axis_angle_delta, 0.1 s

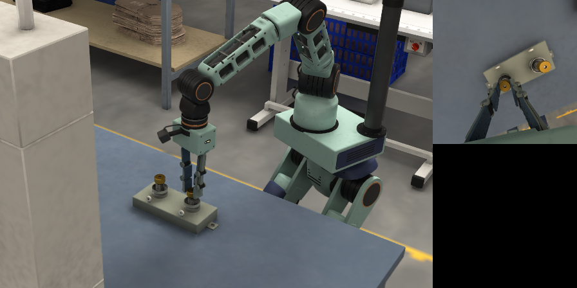R 565 128 97, 1 0 -100, 14 -99 0, 28. Base. Camera 1388 1325 1068, -52 -69 -50, -81 58 3

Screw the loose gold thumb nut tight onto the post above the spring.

position: 0.0 0.0 0.0; rotation: -0.02 0.10 -1.00 0.2; gripper: 1.7
